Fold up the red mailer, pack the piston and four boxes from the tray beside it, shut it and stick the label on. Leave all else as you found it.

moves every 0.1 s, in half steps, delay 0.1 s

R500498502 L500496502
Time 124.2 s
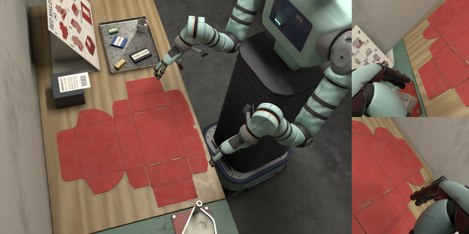C558 R505771467500600500412500452081t513490603i518589604m503590605e567775515 L550764378500600500588500548081t513510603i518411604m503410605e619772406

Re490500509
Re479502522
Re474502527
hold
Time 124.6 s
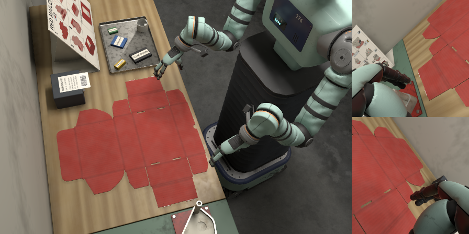C558 R505771467500600500412500452081t513490603i518589604m503590605e565775517 L550764378500600500588500548081t513510603i518411604m503410605e619772406

hold
R502496501
hold
hold
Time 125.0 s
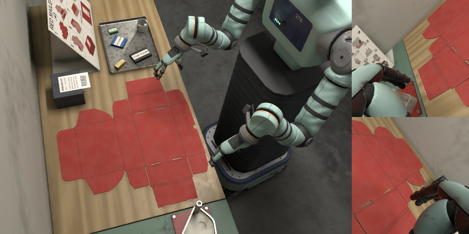C558 R505771467500600500412500452081t513490603i518589604m503590605e563776519 L550764378500600500588500548081t513510603i518411604m503410605e619772406

hold
B499506495
B498520484
B497534472
B497545464
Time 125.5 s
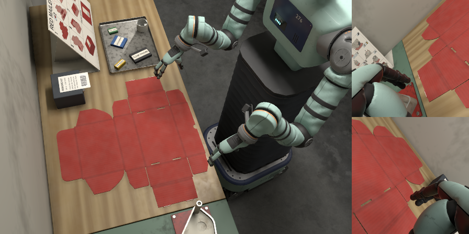C558 R505772469501600499411500454081t513490603i518589604m503590605e566776517 L549763378501600499589500546081t513510603i518411604m503410605e619772403

B497553459
B496554457
B496549460
B497540468
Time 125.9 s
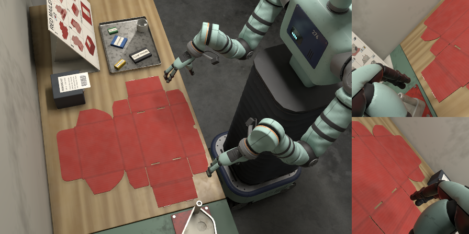C558 R516771462500600500406500465081t513490603i518589604m503590605e580775505 L548764367500600501594500535081t513510603i518411604m503410605e620772385

L497494513 B498527479
B499512491
hold
hold
